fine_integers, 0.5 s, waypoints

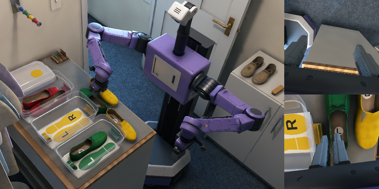R 462 -201 942, 3 -26 -97, -99 -11 -1, 12. L 418 379 979, 0 0 -100, 100 0 0, 94. Base. Camera 1214 729 2204, -54 -43 -72, -71 70 11
46167,-20133,94213,21968,-19773,2978,1237,41812,37892,97949,22228,22199,-12,9400,0,0,0

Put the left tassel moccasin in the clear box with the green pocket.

44816,-18517,92883,20945,-20728,2663,1237,41822,37861,97973,22259,22246,-20,9400,0,0,1
